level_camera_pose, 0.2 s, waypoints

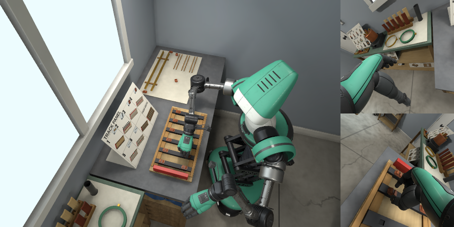R 98 1187 603, 2 100 -5, -30 -4 -95, 12, tips 16 28 124, 16 66 125, 6 44 65, -10 42 59, -22 41 53. L 110 1020 278, -1 100 1, 95 1 30, 96, tips 15 12 123, 21 -106 124, 4 -106 125, -13 -107 122, -28 -104 102. Base. Camera 2046, 0 80 60, 100 0 0
R525797401502600495470496405012t500500500i500500500m500500500r500500500l500500500 L527755319499600501595501530096t500500500i500500500m500500500r500500500l500500500 B500500500

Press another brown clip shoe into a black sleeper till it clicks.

R523791403501600495469496405015t499498501i499501501m500500507r500499505l501499504 L527755320
